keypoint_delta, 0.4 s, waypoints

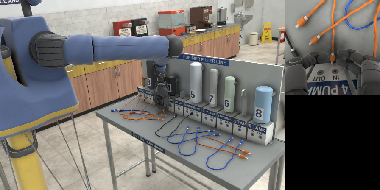R 84 756 1661, -1 100 2, -55 -2 83, 22, tips 0 -23 159, 15 21 160, -15 22 160. Camera 788, -3 36 93, 100 8 0

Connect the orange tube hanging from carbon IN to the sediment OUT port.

R503532502503501497498501504t500500500i500500500m500501500
